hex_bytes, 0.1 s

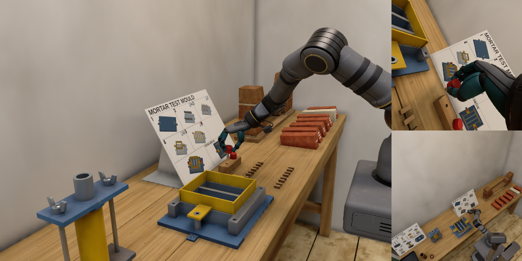R 102 394 1090, -20 97 15, -97 -22 8, 17, tips 15 27 102, 20 56 105, 4 57 104. Base. Camera 508, -1 29 96, 100 4 0

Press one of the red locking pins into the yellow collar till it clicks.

9037D57D1822827808F9C800800800800800800800800800800800800
